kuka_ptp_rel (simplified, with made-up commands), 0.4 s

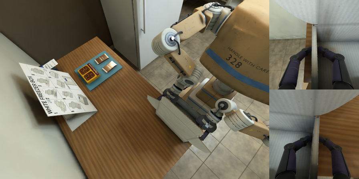R joints 98 10 -127 120 -74 -53 -66, 441 -183 846, 69 -3 -72, 1 -100 4, 17, tips 0 -17 146, 0 16 146. L joints 35 0 -50 102 -66 -101 -156, 439 40 852, 71 0 -70, -1 -100 -2, 9, tips 0 17 145, 0 -8 147. Torso joints 469. Base. Camera 667 -76 1574, -25 -38 -89, -73 67 -8

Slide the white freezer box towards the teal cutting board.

R: PTP_REL {A1 -1.23, A2 0.06, A3 -0.75, A4 -1.35, A5 1.80, A6 -1.06, A7 -1.73}
R: GRIP(17.7)
L: PTP_REL {A1 0.06, A2 -0.03, A3 0.10, A4 -0.10, A5 0.01, A6 0.07, A7 -0.09}
L: GRIP(0.0)
L: SET_thumb({thumb_x 0.0, thumb_y -11.0, thumb_z -4.7})
L: SET_index({index_x 0.0, index_y 15.6, index_z -9.6})
